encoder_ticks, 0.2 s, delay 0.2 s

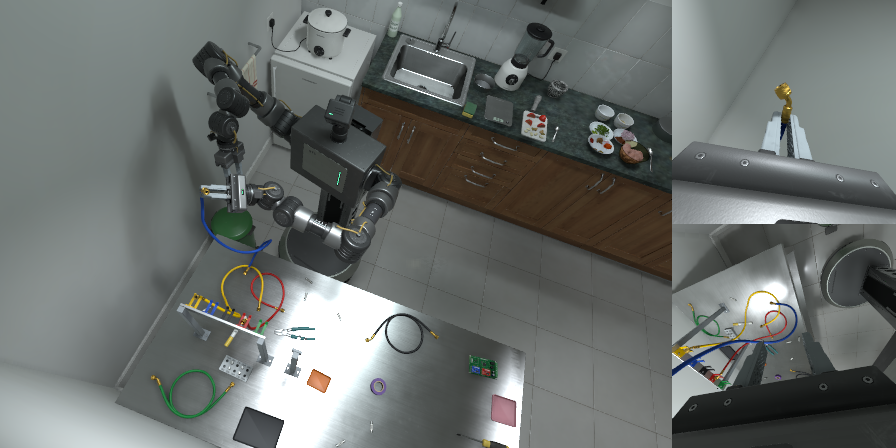R joints 154 36 -115 115 -63 44 77, 437 -198 456, 18 24 -95, -97 -14 -22, 50. L joints 107 12 -85 95 11 -48 110, 628 -112 657, 71 -56 42, -70 -64 33, 10. Torso joints 733. Base. Camera 971 449 1575, -46 -19 -87, -56 82 12
3804,2460,736,3355,1337,2551,2922,50,3266,2181,1084,3132,2170,1507,3302,10,733,0,0,2048

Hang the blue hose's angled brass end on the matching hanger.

3802,2461,737,3358,1338,2549,2924,50,3188,2158,990,3141,2246,1405,3246,0,734,0,0,2048
